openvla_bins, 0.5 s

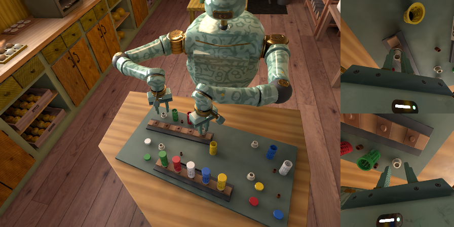R -38 -15 1043, 11 67 74, -98 19 -3, 37. L 144 72 916, 10 67 74, -87 42 -26, 20. Base. Camera 808, -11 -67 -74

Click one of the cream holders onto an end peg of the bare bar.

130 139 139 128 128 128 86 129 135 137 128 128 128 35 128 128 128
